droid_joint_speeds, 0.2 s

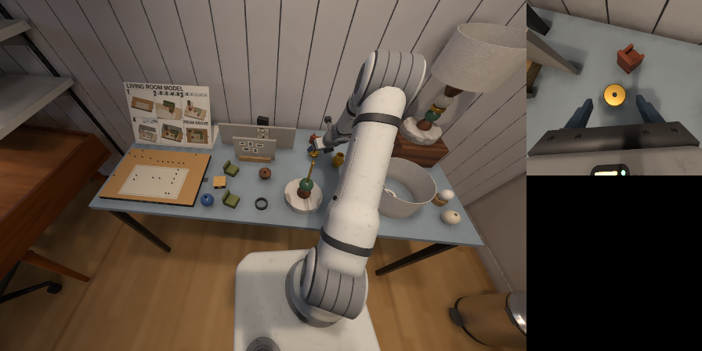R joints 20 44 106 76 16 75, 659 -157 65, 49 11 -87, 22 -98 0, 78. Torso joints 509. Base. Camera -2 146 752, 60 -3 -80, -6 -100 0

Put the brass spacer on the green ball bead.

[-0.01, 0.04, -0.03, 0.03, -0.01, -0.02, 0.29, 0.000, 0.000, 0.000, 0.00]
